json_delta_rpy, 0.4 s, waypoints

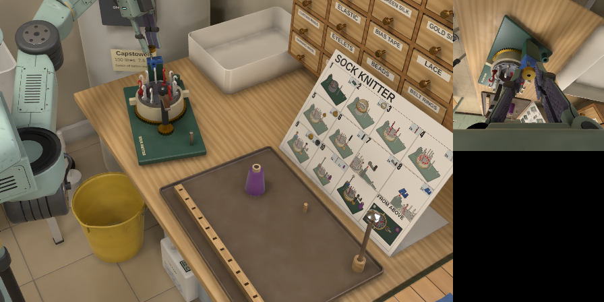R 648 475 170, 12 -29 -95, 92 38 0, 23. Base. Camera 195 -811 1016, 35 64 -68, 88 -47 2

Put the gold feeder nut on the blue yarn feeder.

{"arm": {"position": {"x": 0.5, "y": 0.8, "z": -3.7}, "rotation": {"roll": 0.0, "pitch": -0.1, "yaw": 0.0}, "grip": 0.00}, "base": {"forward": 0.1, "left": -0.1, "turn_left": 0.0}}
